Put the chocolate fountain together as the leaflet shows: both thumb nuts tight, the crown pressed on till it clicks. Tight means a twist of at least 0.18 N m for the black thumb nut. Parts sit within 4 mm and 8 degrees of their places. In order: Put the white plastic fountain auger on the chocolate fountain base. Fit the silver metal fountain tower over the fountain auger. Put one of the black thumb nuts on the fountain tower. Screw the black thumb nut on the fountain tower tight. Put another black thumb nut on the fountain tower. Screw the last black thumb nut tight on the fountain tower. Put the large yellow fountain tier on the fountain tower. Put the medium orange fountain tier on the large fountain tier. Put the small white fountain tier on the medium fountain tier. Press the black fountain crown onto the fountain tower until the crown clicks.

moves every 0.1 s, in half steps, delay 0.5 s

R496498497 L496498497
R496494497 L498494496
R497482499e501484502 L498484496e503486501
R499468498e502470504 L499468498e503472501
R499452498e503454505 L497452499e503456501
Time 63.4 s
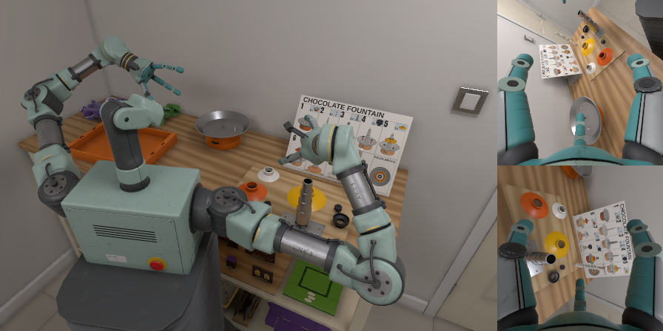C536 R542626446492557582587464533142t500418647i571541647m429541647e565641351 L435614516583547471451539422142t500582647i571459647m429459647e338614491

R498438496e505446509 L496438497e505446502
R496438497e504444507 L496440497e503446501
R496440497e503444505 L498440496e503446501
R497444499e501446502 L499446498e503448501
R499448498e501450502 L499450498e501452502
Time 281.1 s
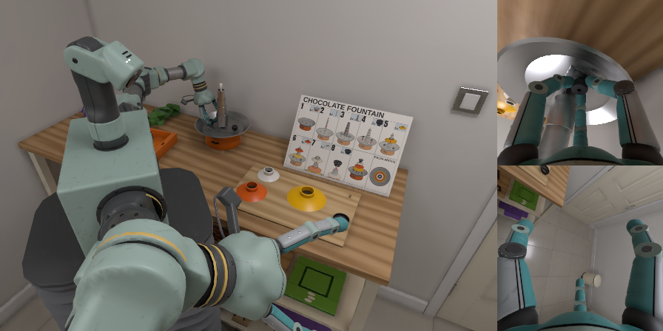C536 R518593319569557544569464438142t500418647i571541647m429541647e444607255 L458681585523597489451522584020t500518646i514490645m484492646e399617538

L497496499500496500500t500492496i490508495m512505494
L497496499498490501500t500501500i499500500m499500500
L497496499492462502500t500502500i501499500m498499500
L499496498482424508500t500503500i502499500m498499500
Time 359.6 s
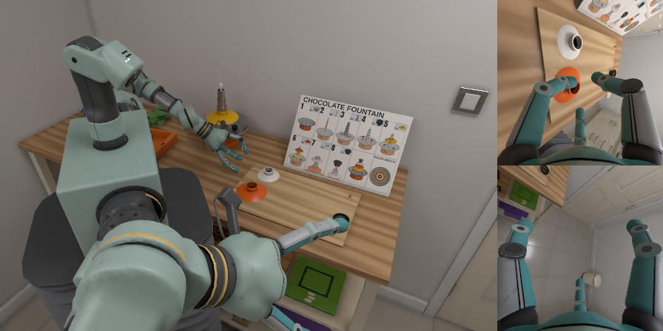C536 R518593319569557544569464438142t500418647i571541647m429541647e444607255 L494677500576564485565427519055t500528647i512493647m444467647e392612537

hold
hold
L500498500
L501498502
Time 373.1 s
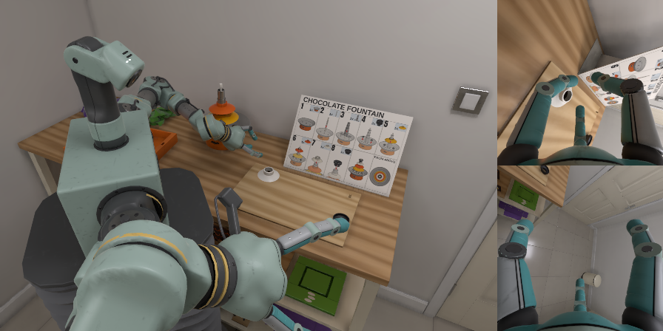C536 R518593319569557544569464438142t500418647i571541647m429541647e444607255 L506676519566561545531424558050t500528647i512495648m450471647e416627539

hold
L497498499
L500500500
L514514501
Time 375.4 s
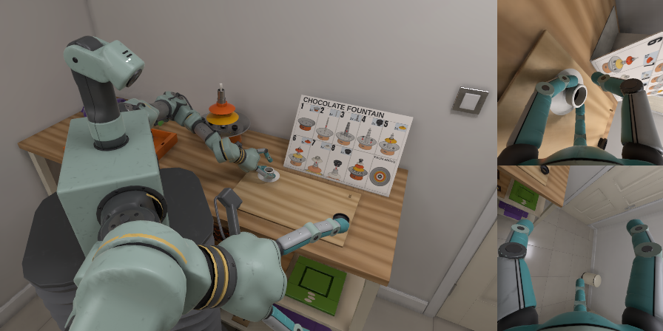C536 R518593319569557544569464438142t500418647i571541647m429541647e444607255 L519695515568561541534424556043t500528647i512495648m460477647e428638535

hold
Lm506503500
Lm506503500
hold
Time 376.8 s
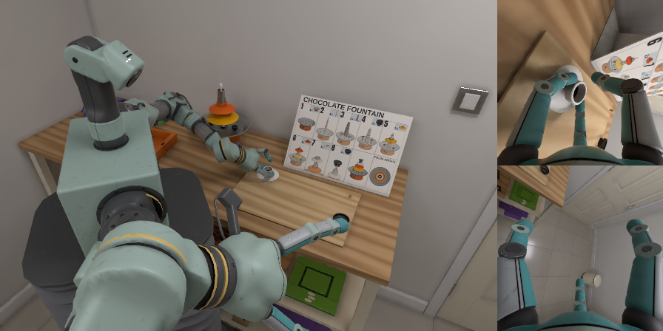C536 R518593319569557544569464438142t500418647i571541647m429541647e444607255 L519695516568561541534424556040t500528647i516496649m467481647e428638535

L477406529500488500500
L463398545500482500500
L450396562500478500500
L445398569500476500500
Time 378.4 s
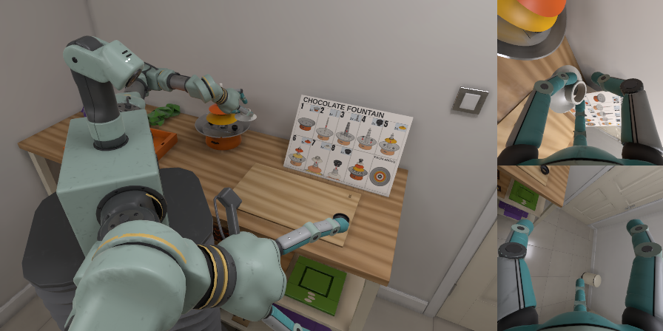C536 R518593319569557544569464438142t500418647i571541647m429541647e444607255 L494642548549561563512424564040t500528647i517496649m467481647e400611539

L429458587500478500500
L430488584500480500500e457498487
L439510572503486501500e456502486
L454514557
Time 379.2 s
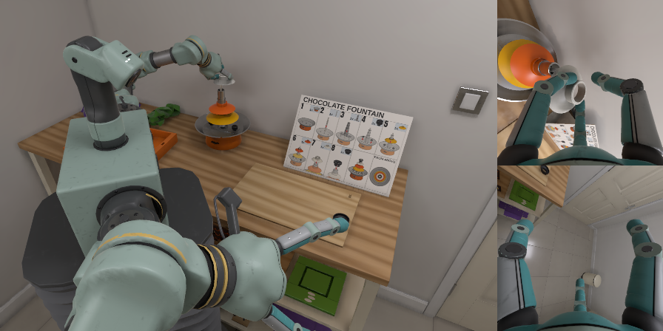C536 R518593319569557544569464438142t500418647i571541647m429541647e444607255 L471622577532561572496425566040t500528647i517496649m467481647e386607535

hold
hold
hold
hold
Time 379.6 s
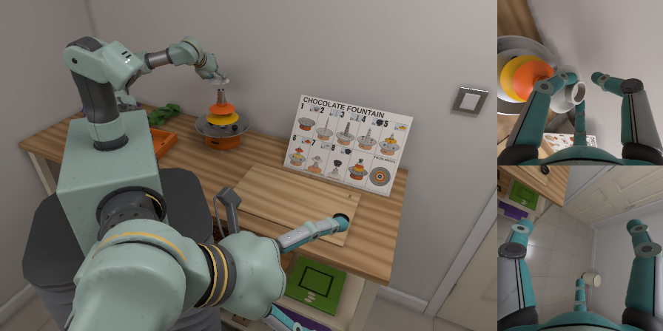C536 R518593319569557544569464438142t500418647i571541647m429541647e444607255 L468624581531561573496424565040t500528647i517495649m467481647e382607533

L498496496
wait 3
L503506494504500500500
L510518490509500500500
L510540490
L505558493505500502500
L500560496
L496554497
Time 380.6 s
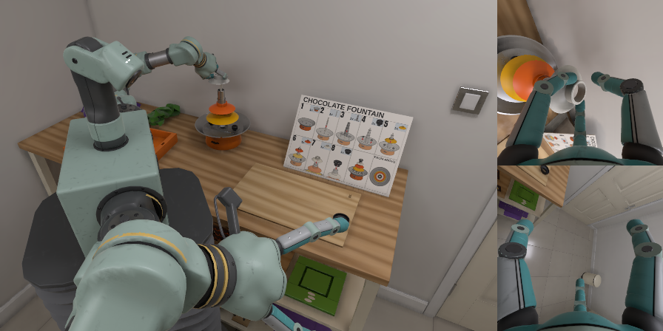C536 R518593319569557544569464438142t500418647i571541647m429541647e444607255 L468623581531561573496424565040t500528647i517495649m467481647e382607533

L496542497
L497536499
L499532498
L497532499
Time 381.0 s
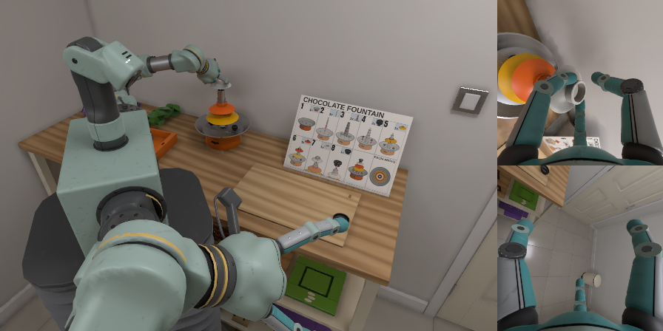C536 R518593319569557544569464438142t500418647i571541647m429541647e444607255 L470631580530558576496421562040t500528647i517495649m467481647e382607533

L497530499
L497526499
L499516498
hold
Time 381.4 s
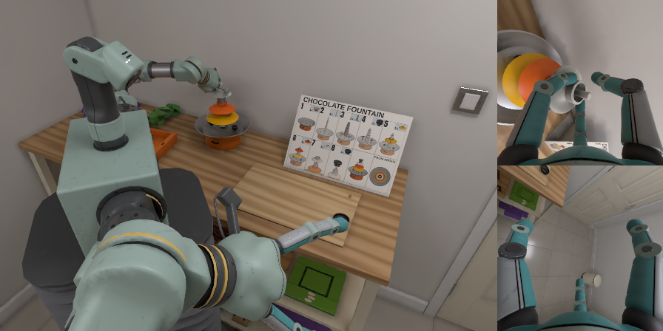C536 R518593319569557544569464438142t500418647i571541647m429541647e444607255 L470639580530558576496421561040t500528647i517495649m467481647e382607533

hold
L497500499
hold
Li500499500m492495500
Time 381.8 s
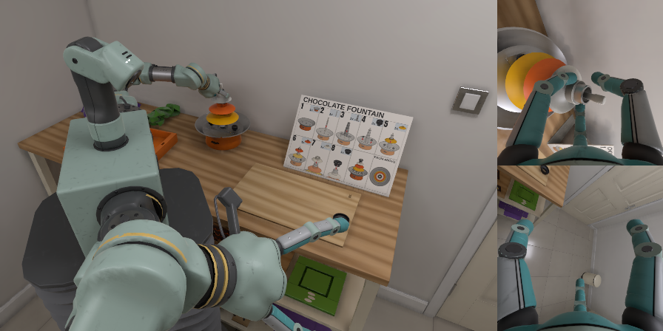C536 R518593319569557544569464438142t500418647i571541647m429541647e444607255 L470644580530558576496421561040t500528647i517495649m467481647e382607533

Li500499500m491495501
Lm491494501
Lm492493500
Lm492493500
Li500500501m491494500
Lm490495499
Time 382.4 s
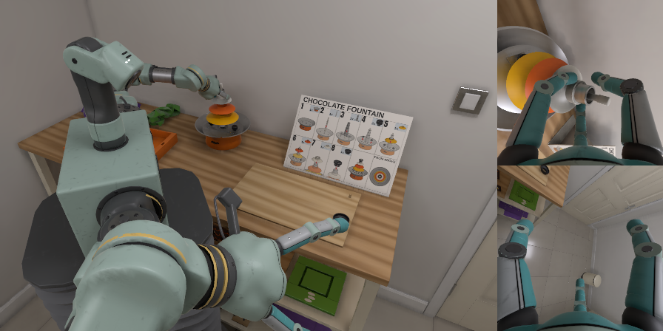C536 R518593319569557544569464438142t500418647i571541647m429541647e444607255 L469645580530558576496421561042t500528647i517496649m464481647e382607533

Lm492496499
Li500499500m494497500
Lm496498500
hold
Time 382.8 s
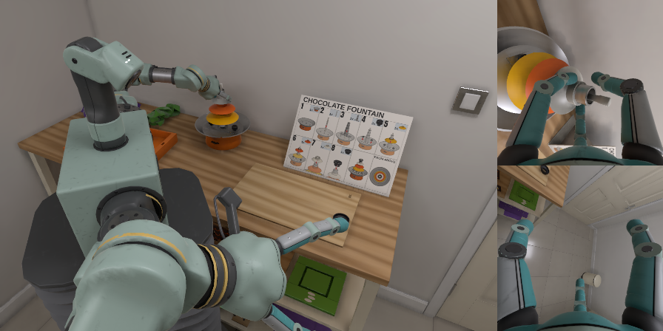C536 R518593319569557544569464438142t500418647i571541647m429541647e444607255 L469645580530558576496421561050t500528647i517496648m454473648e382607533

hold
L488488475
L477478451
L466468418499506498500e461496483
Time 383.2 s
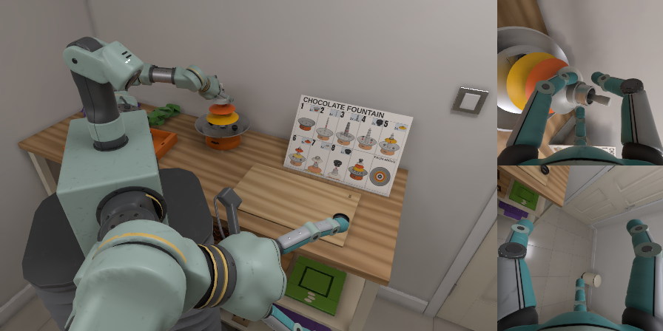C536 R518593319569557544569464438142t500418647i571541647m429541647e444607255 L469645580530558576496421561057t500528647i517497649m444468648e382607533

L468468401499512498500
L506482399499520498500m499499500
L550502409499526498500m499499499
L591520420499530498500
L611528428499530498500m499499499
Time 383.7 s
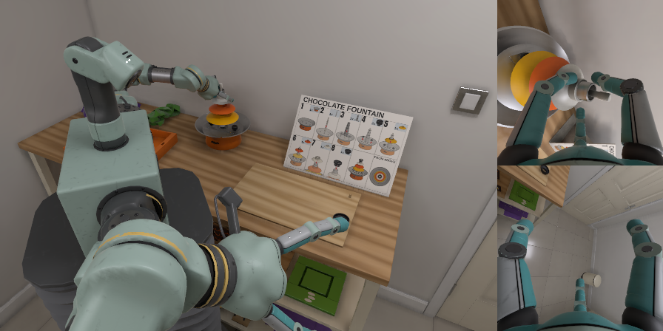C536 R518593319569557544569464438142t500418647i571541647m429541647e444607255 L468643575531558576496421562058t500528647i517496649m443468648e379606532

L614532428499530498500
L612532425499528498500
L603532418499528498500
L599530411500526496500
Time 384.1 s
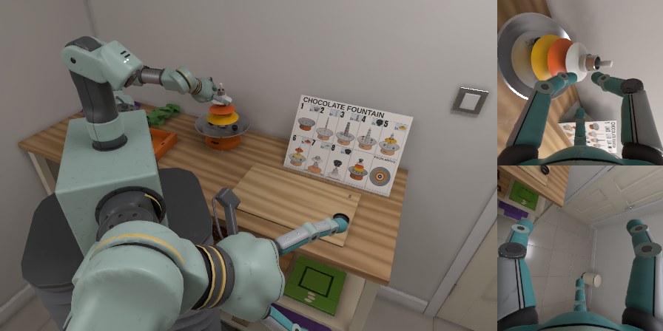C536 R518593319569557544569464438142t500418647i571541647m429541647e444607255 L470641558540557571502421562058t500528647i517496649m443467647e380607532

L594530405500526496500
L590532402501526497500e611530507
L585532396499526498500e610530501
L579530395499528498500
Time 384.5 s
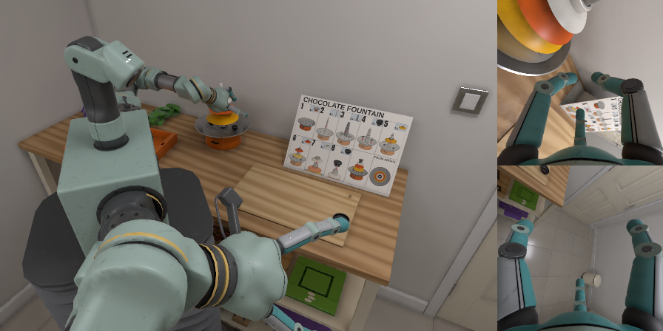C536 R518593319569557544569464438142t500418647i571541647m429541647e444607255 L490647546552558563513422561059t500528647i517496649m442467647e398611538

L572532390499528498500
L565532386499528498500
L558534381498528496500
L554534379498528496500
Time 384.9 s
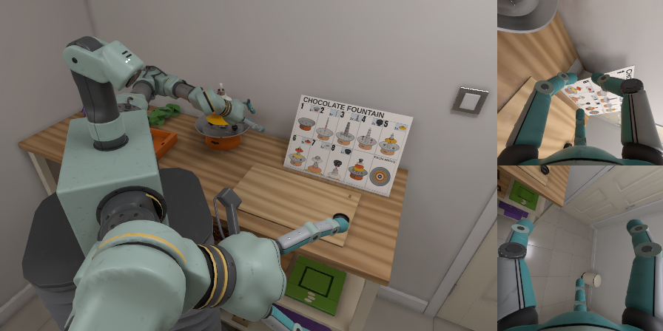C536 R518593319569557544569464438142t500418647i571541647m429541647e444607255 L507653530562557554521421558059t500528647i517496649m442467647e417617540

L550536379498530496500
L554536382499530498500
L563536390499530498500
L576536397499530498500e584532454
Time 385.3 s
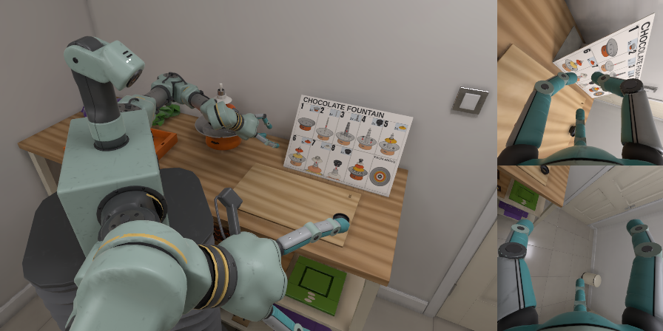C536 R518593319569557544569464438142t500418647i571541647m429541647e444607255 L521658511571556543529421555059t500528647i517496649m442467647e435624537

L586536403500530496500e580526454
L589536405500530496500
L590538407498530496500
L591538409499530498500
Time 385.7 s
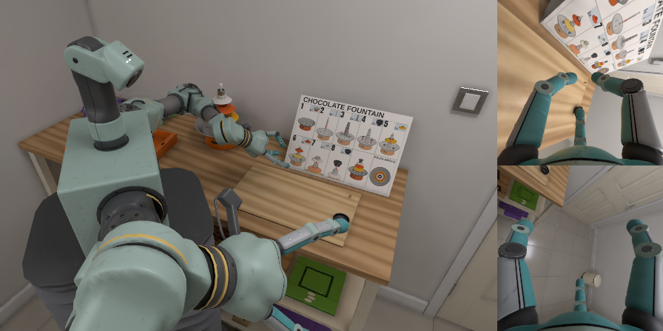C536 R518593319569557544569464438142t500418647i571541647m429541647e444607255 L531665490578555530537421549059t500528647i517496649m442467647e450632531

L590540414499528498500
L587542425498526496500
L573544451498522496500
L555544476499516498500
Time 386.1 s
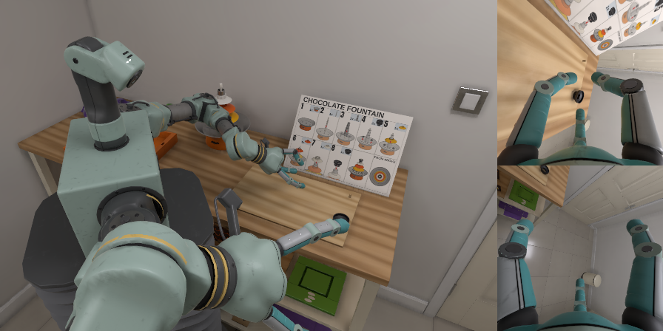C536 R518593319569557544569464438142t500418647i571541647m429541647e444607255 L546672472583554516544421543059t500528647i517496649m442467647e464637523

L532530496
hold
hold
hold
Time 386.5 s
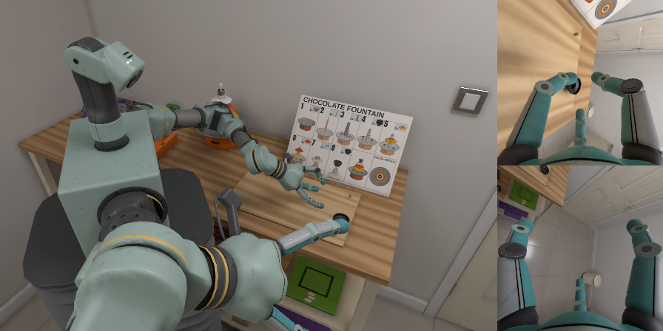C536 R518593319569557544569464438142t500418647i571541647m429541647e444607255 L562679457585553502549421535059t500528647i517496649m442467647e474640513

hold
hold
hold
L497498504
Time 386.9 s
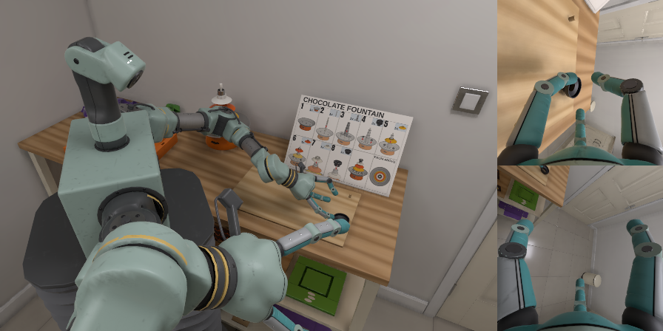C536 R518593319569557544569464438142t500418647i571541647m429541647e444607255 L568684455585553498551420533059t500528647i517496649m442467647e475641512

L497496504
L497496504
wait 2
L512514493
L528528485
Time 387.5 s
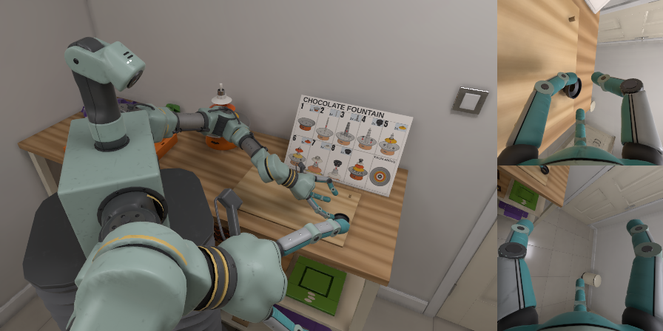C536 R518593319569557544569464438142t500418647i571541647m429541647e444607255 L568684456585553498551420533059t500528647i517496649m442467647e475641512

L542544477
L546544475
L540538481
L529526486
L515512494
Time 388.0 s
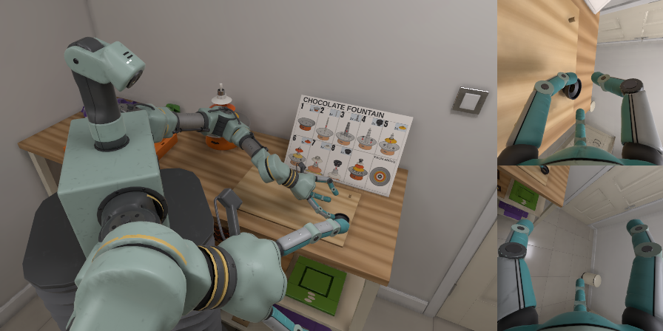C536 R518593319569557544569464438142t500418647i571541647m429541647e444607255 L570686455585553498551420533059t500528647i517496649m442467647e477642510

hold
hold
hold
hold
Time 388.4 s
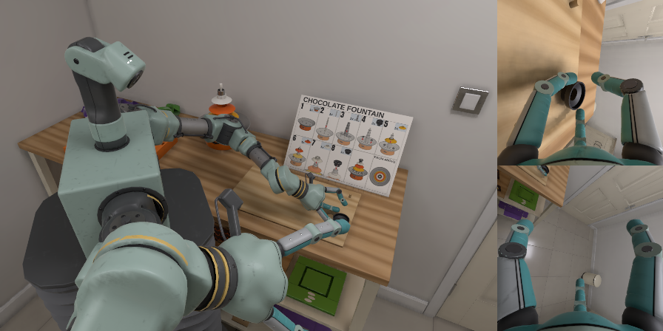C536 R518593319569557544569464438142t500418647i571541647m429541647e444607255 L578693451585553498551420533059t500528647i517496649m442467647e481646503

L498498501i494498498m508504501
Lm511506501
hold
Lm507504500
Li497501499m508505500
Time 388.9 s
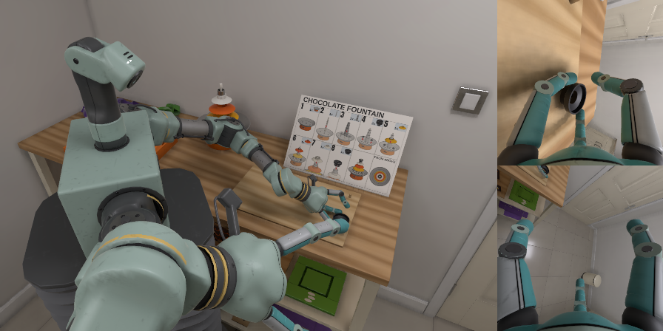C536 R518593319569557544569464438142t500418647i571541647m429541647e444607255 L578694451585553498551420533059t500528647i517496649m442467647e482646502

Li495501498m509505500
Li493500497
Li491499496
Li489498496
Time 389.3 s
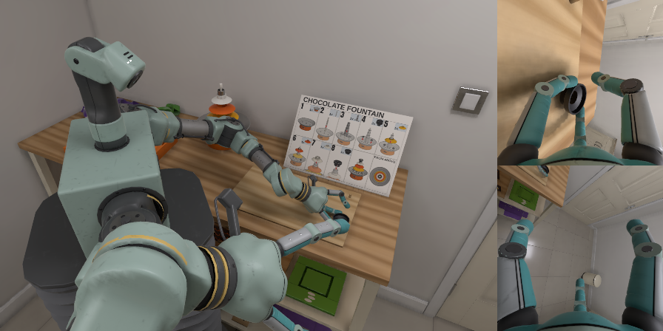C536 R518593319569557544569464438142t500418647i571541647m429541647e444607255 L578694451585553498551420533050t500528647i512494647m450471647e482646502

Li488497496
hold
hold
L498482501
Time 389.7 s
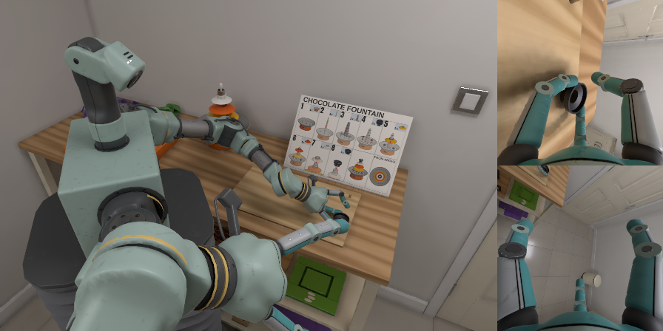C536 R518593319569557544569464438142t500418647i571541647m429541647e444607255 L578694451585553498551420533048t500528647i512495647m452473647e482646502

L497464504
L492440511500496500500
L484424525500492500500
L469416551500484500500
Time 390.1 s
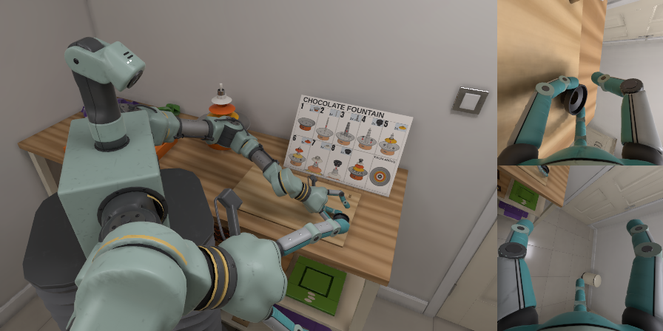C536 R518593319569557544569464438142t500418647i571541647m429541647e444607255 L578694451585553498551420533049t500528647i509494646m450472647e482646502

L457416579500478500500e471452555
L447420598500474500500
L442424607500474500500
L441428608500474500500
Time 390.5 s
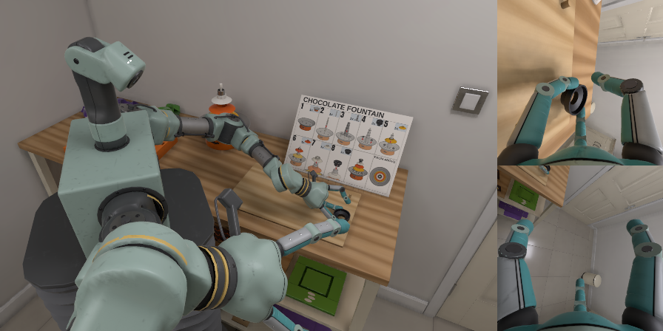C536 R518593319569557544569464438142t500418647i571541647m429541647e444607255 L578687452585553499550420534049t500528647i509494646m449472647e482642505

L441430608500474500500
L441432608500474500500
L441432608500474500500
L439434609500474500500
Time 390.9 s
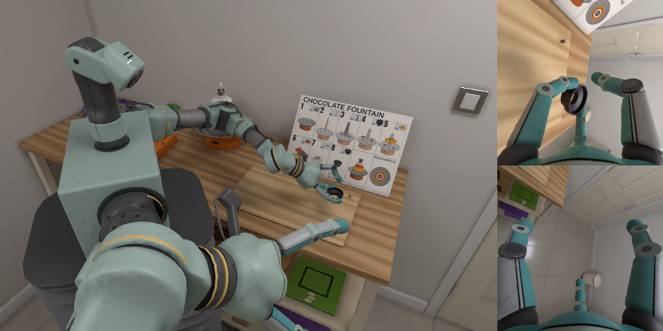C536 R518593319569557544569464438142t500418647i571541647m429541647e444607255 L570673467584553511545420540049t500528647i509494646m449472647e475634515

L437434610500472500500
L434436609500472500500
L431436607500472500500
L428438606500474500500
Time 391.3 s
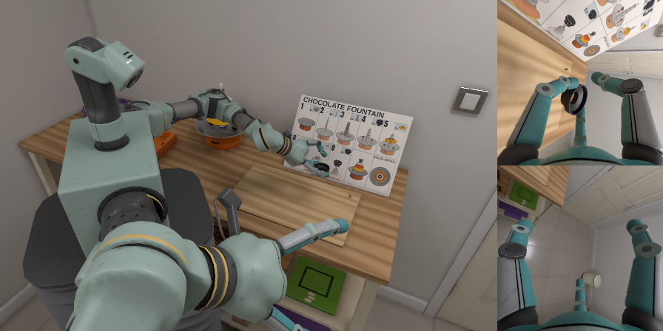C536 R518593319569557544569464438142t500418647i571541647m429541647e444607255 L560662486582553523538420547049t500528647i509494646m449472647e465628525

L424438603500474500500
L421440601500474500500
L418442600500474500500e416460526
L413444598501474502500
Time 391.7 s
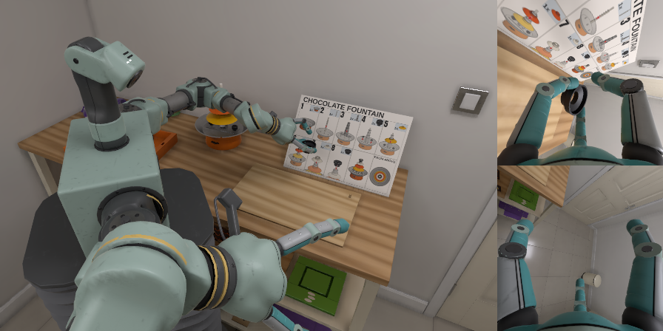C536 R518593319569557544569464438142t500418647i571541647m429541647e444607255 L549651505577553536530420553049t500528647i509494646m449472647e452621532

L409448596501472502500
L404450591500472500500
L402452588500472500500
L399454585500474500500
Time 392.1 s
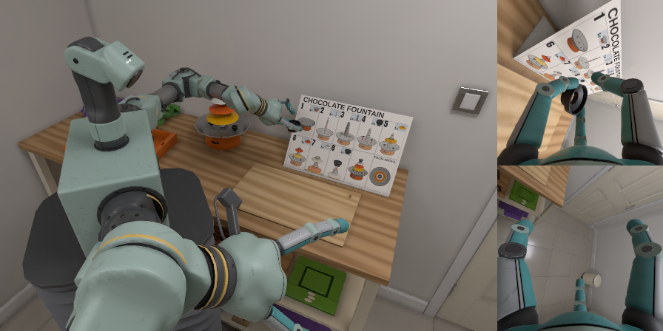C536 R518593319569557544569464438142t500418647i571541647m429541647e444607255 L535641523571553547522420557049t500528647i509494646m449472647e438615538

L394456581500474500500
L390458579500474500500
L388460578500474500500
L388464578501474502500
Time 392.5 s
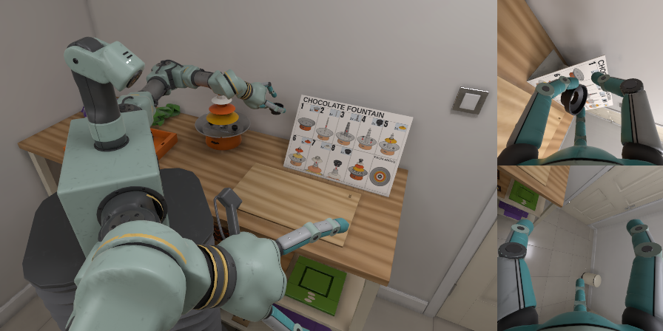C536 R518593319569557544569464438142t500418647i571541647m429541647e444607255 L519632539562553558513420559049t500528647i509494646m449472647e422610540

L388466578500472500500
L389470580500472500500
L392476582500472500500
L400492584500474500500
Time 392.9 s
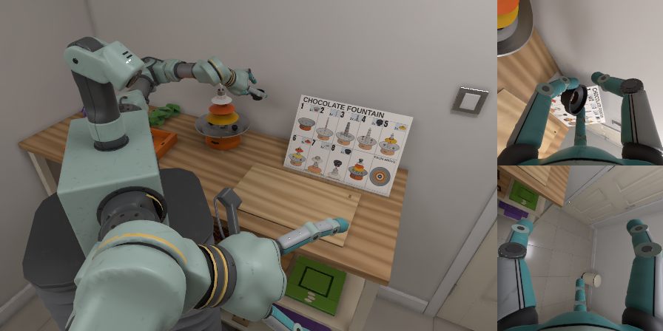C536 R518593319569557544569464438142t500418647i571541647m429541647e444607255 L500625553552553567503421561049t500528647i509494646m449472647e406608539

L411506583501478502500
L428516572503484501500
L445516558
L466512534
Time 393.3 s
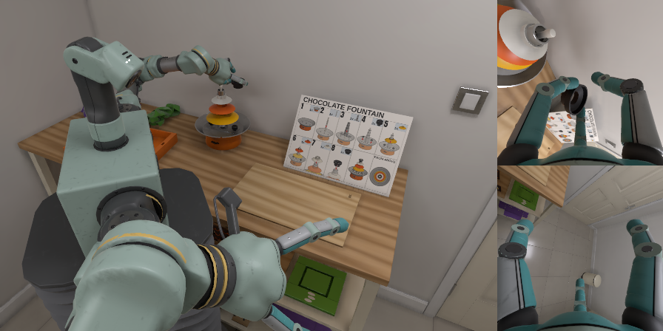C536 R518593319569557544569464438142t500418647i571541647m429541647e444607255 L481620567541553574494421561049t500528647i509494646m449472647e391608536

hold
hold
hold
hold
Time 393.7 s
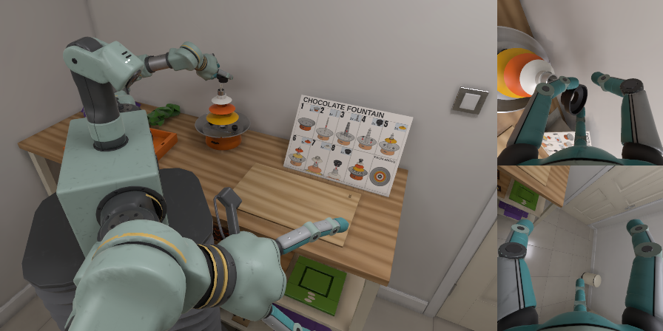C536 R518593319569557544569464438142t500418647i571541647m429541647e444607255 L468622580533553578488420559049t500528647i509494646m449472647e381608533

hold
hold
L500496496
hold
hold
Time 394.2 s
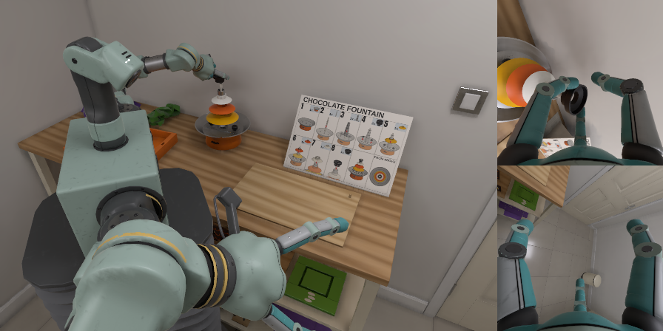C536 R518593319569557544569464438142t500418647i571541647m429541647e445607255 L466623582532553579488420559049t500528647i509494646m449472647e379608532

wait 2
L500508500495500498500
L501518502490500499500
L501534502490500499500e501506502
L500542500e496506500
